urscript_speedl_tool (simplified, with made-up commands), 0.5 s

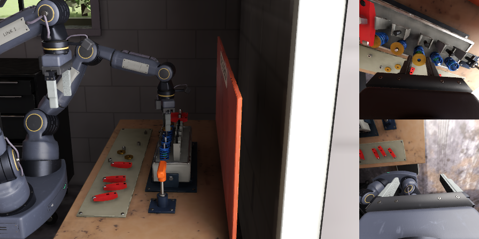R -322 301 1105, 0 100 0, -4 0 -100, 110. L -55 562 1608, 0 100 0, 22 0 -98, 36. Base. Camera 738, 0 32 95, 100 1 0

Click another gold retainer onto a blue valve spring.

right: speedl(in_tool([0.000, 0.000, 0.000, 0.00, 0.00, 0.00]), a=5)
right: rq_move(0)
left: speedl(in_tool([0.000, -0.001, 0.011, 0.00, 0.01, 0.48]), a=5)
left: rq_move(254)
set_base([0.000, 0.000, 0.000])
